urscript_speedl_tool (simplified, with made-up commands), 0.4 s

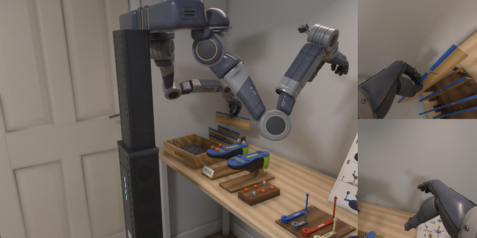R 520 150 1114, -2 81 58, 90 -23 36, 96, tips 15 -12 123, 21 106 124, 4 106 125, -13 107 122, -28 104 102. L 304 469 1754, -19 94 28, -82 0 -57, 0, tips 15 -38 124, 24 -53 125, 7 -54 125, -10 -41 57, -21 -41 51. Base. Camera 664, -1 26 97, 100 4 0

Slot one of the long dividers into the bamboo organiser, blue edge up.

right: speedl(in_tool([0.000, -0.001, 0.000, 0.00, 0.00, 0.00]), a=5)
right: rq_move(0)
right: set_thumb([0.000, 0.000, 0.000])
right: set_index([0.000, 0.000, 0.000])
right: set_middle([0.000, 0.000, 0.000])
right: set_ring([0.000, 0.000, 0.000])
right: set_little([0.000, 0.000, 0.000])
left: speedl(in_tool([-0.019, 0.112, -0.011, -0.37, -0.02, -1.03]), a=5)
left: rq_move(255)
left: set_thumb([0.000, 0.000, 0.000])
left: set_index([0.000, 0.000, 0.000])
left: set_middle([0.000, 0.000, 0.000])
left: set_ring([0.001, -0.004, -0.002])
left: set_little([-0.001, -0.002, -0.002])
set_base([0.000, 0.000, 0.000])
